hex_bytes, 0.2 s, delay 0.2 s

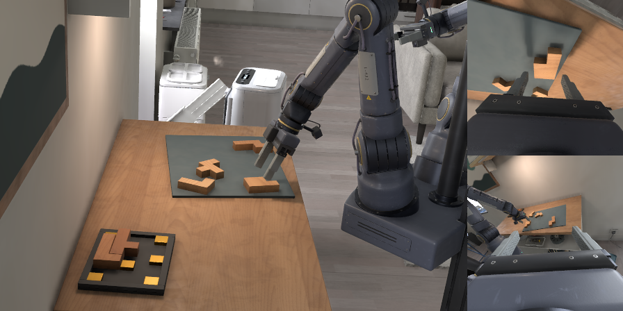R 521 465 2117, -87 27 -40, -33 28 90, 110. L 130 724 1664, -41 91 -11, 26 0 -96, 68. Base. Camera 1597, 3 38 92, 100 -7 0

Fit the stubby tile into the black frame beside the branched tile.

80080080080080080000082680987980080080060A800800800
